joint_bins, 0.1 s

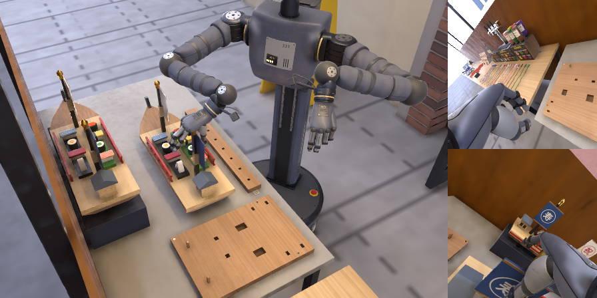R joints 80 23 -83 99 26 -106 96, 620 -117 232, 26 -16 -95, 80 -51 31, 96, tips 15 -12 123, 24 106 124, 7 106 125, -10 40 66, -22 39 59. L joints 92 62 -72 118 60 -94 72, 535 290 337, 9 1 -100, -93 -35 -8, 13, tips 15 -33 124, 24 -61 125, 6 -61 125, -10 -40 66, -21 -39 59. Torso joints 721. Base. Camera 1518 523 1205, -65 -36 -67, -48 88 -1

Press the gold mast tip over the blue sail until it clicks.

126 128 126 126 127 130 129 255 128 128 128 128 128 128 128 128 128 128 128 128 128 128 128 127 128 127 128 127 129 128 36 128 128 128 128 128 128 128 128 128 128 128 128 128 128 128 130 128 128 128
